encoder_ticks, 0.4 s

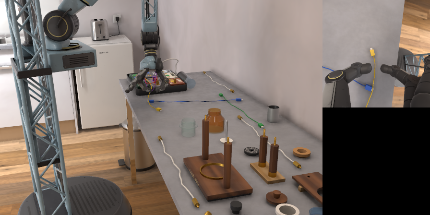R joints 27 43 28 137 -78 45 -103, 442 -124 87, -14 -41 -90, -99 10 11, 20, tips 0 -23 158, 30 124 157, 0 21 160, -30 125 157. Torso joints 571. Base. Camera -250 -1659 599, 41 85 -33, 90 -44 -3
2354,2538,2366,3608,1159,2557,873,20,0,-23,158,30,124,157,0,21,160,-30,125,157,571,0,0,2048

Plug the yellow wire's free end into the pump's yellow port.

2313,2584,2307,3630,987,2587,958,20,0,-22,158,30,124,157,0,21,160,-30,124,157,571,0,0,2048
